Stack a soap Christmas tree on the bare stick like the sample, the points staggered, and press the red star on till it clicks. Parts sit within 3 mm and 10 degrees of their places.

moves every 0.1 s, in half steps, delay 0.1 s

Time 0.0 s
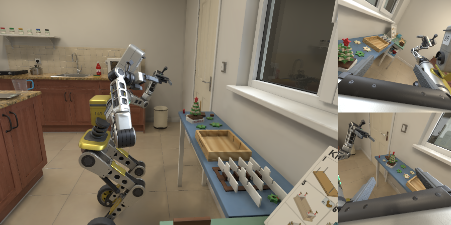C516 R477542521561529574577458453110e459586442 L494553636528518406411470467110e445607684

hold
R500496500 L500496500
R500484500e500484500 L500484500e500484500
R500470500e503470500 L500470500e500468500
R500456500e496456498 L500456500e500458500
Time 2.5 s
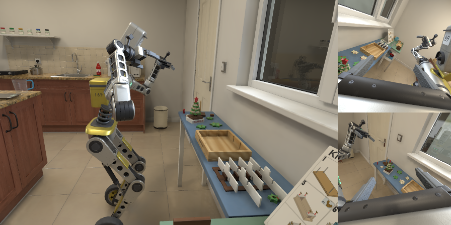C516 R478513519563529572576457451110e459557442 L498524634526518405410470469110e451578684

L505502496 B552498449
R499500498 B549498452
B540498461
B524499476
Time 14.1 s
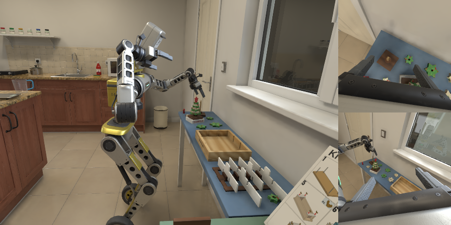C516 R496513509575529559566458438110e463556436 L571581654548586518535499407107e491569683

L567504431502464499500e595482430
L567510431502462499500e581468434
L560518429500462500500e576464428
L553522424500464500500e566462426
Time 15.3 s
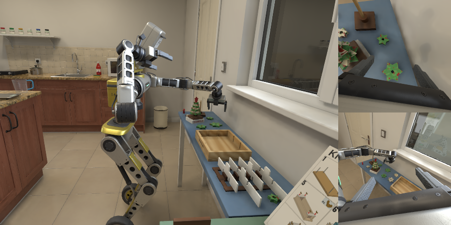C516 R496513509575529559566458438110e463556436 L593600604518586548594500465107e532556631

L493572453500478500500
L497572479500488500500
L500562500499494498500
L502548509
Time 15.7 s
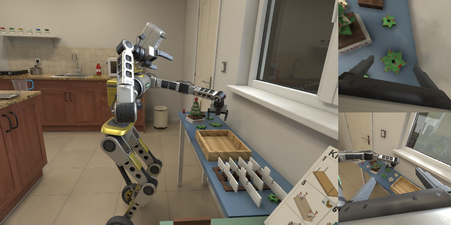C516 R496513509575529559566458438110e462556436 L592613596510586550598501479107e533561616

L502526509
hold
L500500500
hold
L500502500
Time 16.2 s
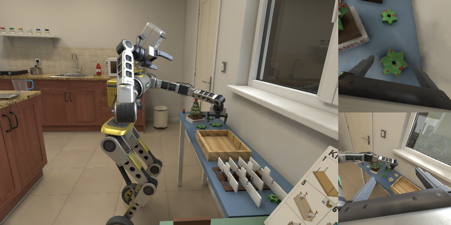C516 R496513509575529560566458438110e462556436 L592619597511586550598500480107e532564616

L500512503
L501522507
L502524509500498500500
L501520507
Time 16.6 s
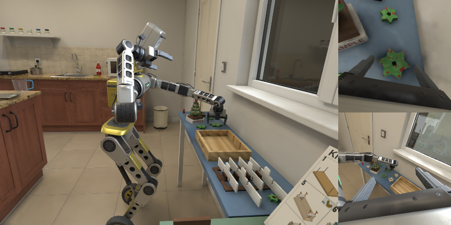C516 R496513509575529560566458438110e462556436 L593622598510586550598500479107e532565616

L500512503
hold
hold
L500500500500500500460
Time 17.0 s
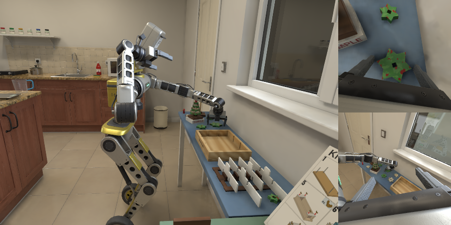C516 R496513509575529560566458438110e462556436 L593624599510586550598500480107e531566616

L500500500500500500460
L500500500500500500460
L500500500500500500490
L500498500500500500490
L500482494500500500490
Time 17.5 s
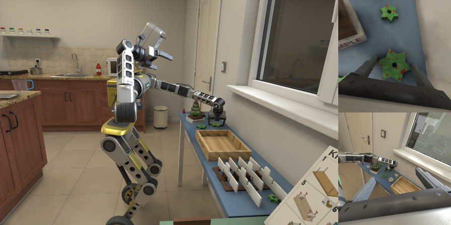C516 R496513509575529560566458438110e462556436 L593625599510586550598500480092e531566616

L499464490
L498446489
L502438499
L507436520500504500500
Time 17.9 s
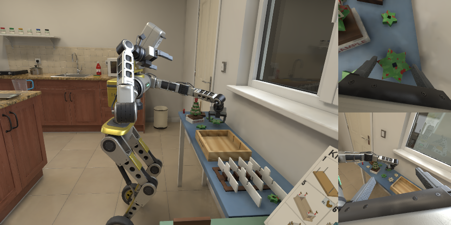C516 R496513509575529560566458438110e462556436 L593616597510586550598500480092e532563616

L513442542501506502500
L520448565500510500500
L524454582500514500500
L517460595500516500500
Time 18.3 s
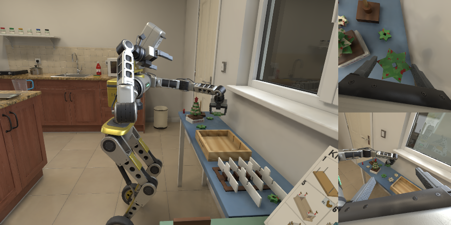C516 R496513508575529560566458438110e462556436 L596604608513586549597500474092e533557624

L504462595500518500500
L485462593500518500500
L469462589500516500500
L452466585501516502500
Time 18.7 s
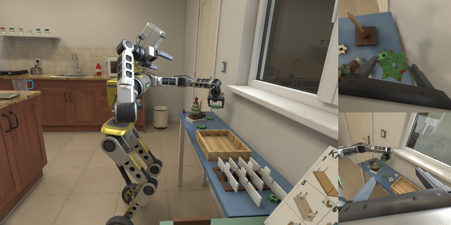C516 R496513509575529560566458438110e463556436 L595595628520586547592500462092e529553644

L442468580501516502500
L438472578498516501500
L438476578498516501500
L444484579501514502500
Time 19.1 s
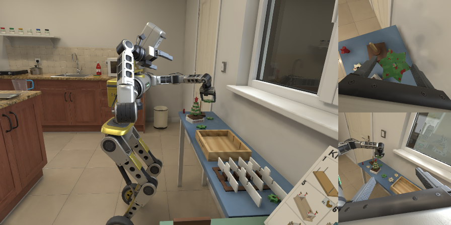C516 R496513509575529560566458438110e463556436 L583589645526586544587500450092e517551666

L451492575501512502500
L465502563
L478508548500502500500
L490508528
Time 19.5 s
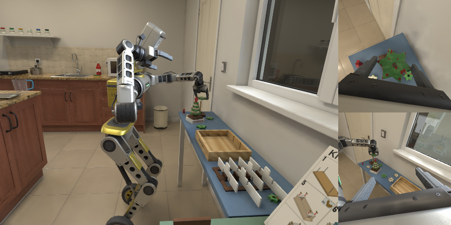C516 R496513509575529560566458438110e463556436 L573588660528586542583500444092e502550680

L496506514
L500502506
L500500503
hold
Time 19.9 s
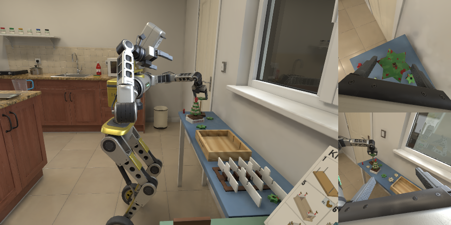C516 R496513509575529560566458438110e462556436 L572589663528586542583500444092e499551682

hold
L502504499
L503510500
L503516500
L500518500
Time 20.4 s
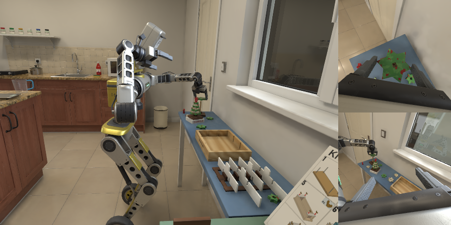C516 R496513509575529560566458438110e462556436 L573590663528586543583500444092e499551682

L499520498
L500524500
L500536500
L500550500
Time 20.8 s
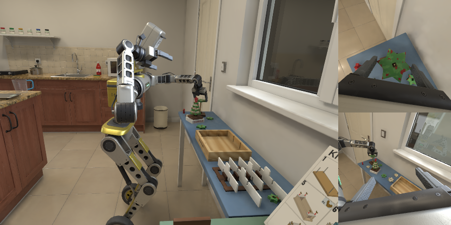C516 R496513509575529560566458438110e462556436 L573594663529586543583500444092e499552682

L500562500
L500566500
L500562500
L499554498
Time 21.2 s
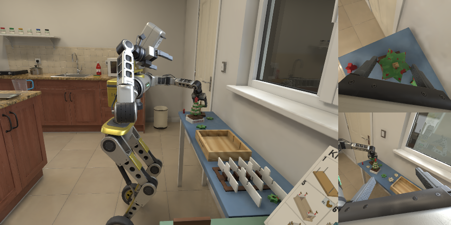C516 R496513509575529560566458438110e462556436 L573607663528586543583500444092e499556682

L500538500
L500522500500500500515
L500508500
hold
